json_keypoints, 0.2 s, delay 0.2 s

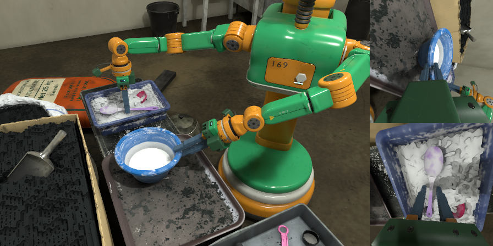R 232 -519 465, 7 5 -100, -83 -55 -9, 26. L 411 -233 513, 25 -79 -56, 16 -54 83, 12. Camera 974 13 1118, -72 -29 -63, -38 92 0
{"right": {"points": [223.6, -525.7, 584.9, 251.3, -506.9, 467.4, 213.2, -531.9, 463.4]}, "left": {"points": [380.0, -138.9, 580.8, 413.2, -241.8, 526.2, 408.0, -224.5, 499.9]}}

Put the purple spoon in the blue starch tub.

{"right": {"points": [228.4, -498.2, 637.0, 254.2, -478.4, 518.8, 213.9, -508.2, 515.6]}, "left": {"points": [379.7, -139.8, 581.0, 411.9, -238.8, 520.5, 408.6, -227.9, 504.1]}}
